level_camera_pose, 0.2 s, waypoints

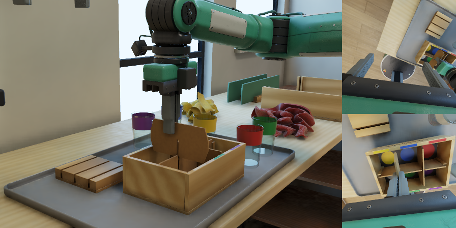R 2 200 732, 1 100 0, 58 0 81, 2. L -151 -24 542, 0 100 0, 38 0 92, 110. Base. Camera 331, 0 23 97, 100 -1 0
R501550433501600500558500581002 L462494385500600500538500592110 B500500500

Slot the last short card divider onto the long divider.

R501562433500600500558500581000
